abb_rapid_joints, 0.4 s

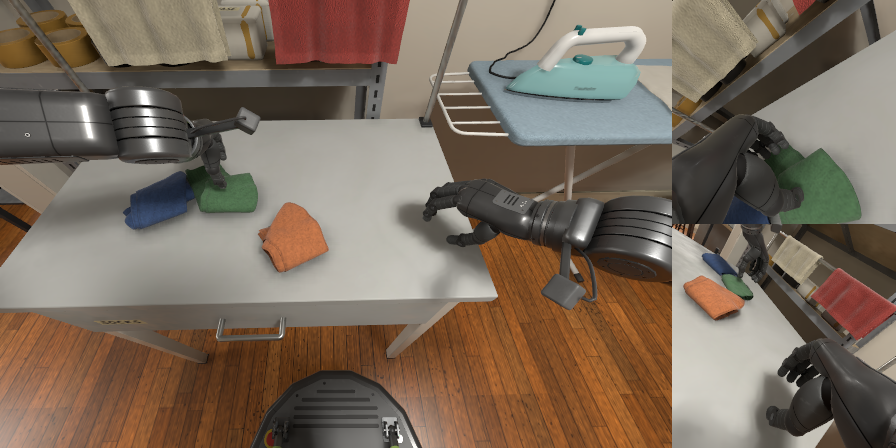R joints 125 84 -126 139 -117 23 -156, 409 -184 878, 28 27 -92, 65 65 39, 40, tips 15 19 125, 21 74 125, 4 75 125, -13 75 122, -27 77 109. L joints 130 48 -123 120 56 -71 96, 534 224 896, 13 3 -99, -95 -27 -13, 53, tips 15 -13 124, 21 -81 126, 4 -81 125, -12 -82 121, -27 -84 109. Torso joints 183. Base. Head 0 46. Camera 152 0 1254, 57 0 -82, 0 -100 0
T_ROB_R: MoveAbsJ [125.5,83.9,-126.2,138.8,-117.0,23.1,-156.0], vmax, fine, tool0;
T_ROB_R: g_MoveTo 40.4;
T_ROB_R: Set_thumb [14.8,19.1,124.5];
T_ROB_R: Set_index [21.2,74.4,125.4];
T_ROB_R: Set_middle [3.9,74.6,125.0];
T_ROB_R: Set_ring [-12.6,74.7,121.7];
T_ROB_R: Set_little [-27.4,76.9,109.5];
T_ROB_L: MoveAbsJ [129.7,48.3,-122.7,120.3,55.9,-70.6,95.6], vmax, fine, tool0;
T_ROB_L: g_MoveTo 53.3;
T_ROB_L: Set_thumb [14.8,-12.8,124.2];
T_ROB_L: Set_index [21.0,-81.1,125.6];
T_ROB_L: Set_middle [4.2,-81.1,125.1];
T_ROB_L: Set_ring [-12.4,-82.0,121.3];
T_ROB_L: Set_little [-27.3,-83.7,109.3];
Set_torso [183.0];
Set_base [0.0,0.0,0.0];
Set_head [-0.1,45.7];

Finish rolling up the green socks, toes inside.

T_ROB_R: Set_thumb [14.6,19.5,124.0];
T_ROB_R: Set_index [21.1,74.7,125.0];
T_ROB_R: Set_middle [3.9,74.7,125.1];
T_ROB_R: Set_ring [-12.2,75.2,121.4];
T_ROB_R: Set_little [-27.0,77.2,109.4];
T_ROB_L: MoveAbsJ [130.0,55.0,-123.9,130.8,46.5,-69.7,95.3], vmax, fine, tool0;
T_ROB_L: g_MoveTo 54.0;
T_ROB_L: Set_thumb [14.9,-12.9,124.3];
T_ROB_L: Set_index [20.9,-80.7,125.6];
T_ROB_L: Set_middle [4.3,-81.2,125.0];
T_ROB_L: Set_ring [-12.4,-82.2,121.3];
T_ROB_L: Set_little [-27.2,-83.9,109.3];
